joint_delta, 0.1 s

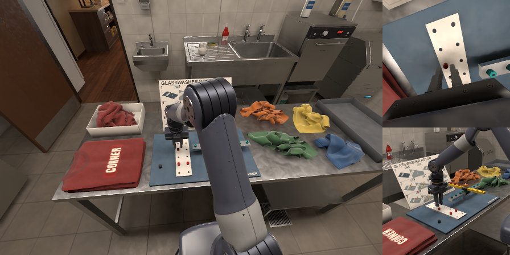R joints -19 47 78 0 55 19, 538 165 60, 0 0 -100, 0 -100 0, 22. Torso joints 527. Base. Head -6 45. Camera 22 147 705, 70 -7 -71, -10 -100 0

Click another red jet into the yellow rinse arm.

R499507500502492500500 B500500500
